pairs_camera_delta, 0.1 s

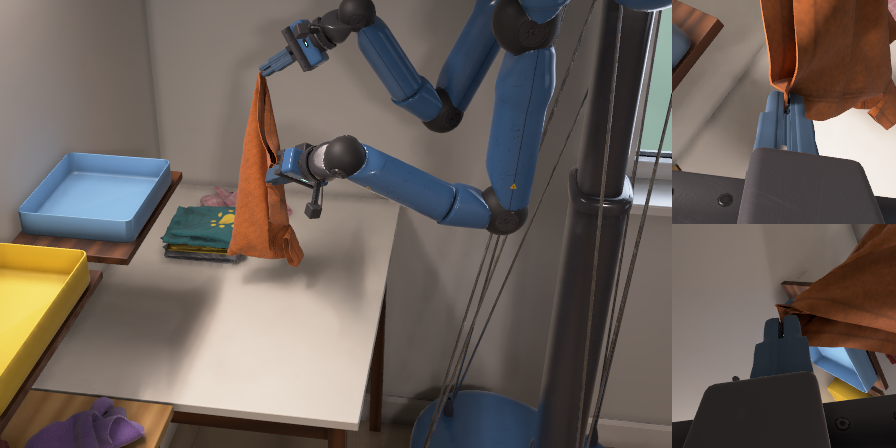R -141 -321 1960, -82 44 37, 49 87 5, 2. L -123 -94 1880, -62 12 77, 77 28 57, 3. Base. Camera 1232, 0 -86 -51

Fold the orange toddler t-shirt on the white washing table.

R: position x=+3 y=+1 z=+2 rotation rx=-7.5 ry=+3.4 rz=+2.6 grip=-1 | L: position x=-3 y=-4 z=-13 rotation rx=-3.5 ry=-0.3 rz=+2.1 grip=-2
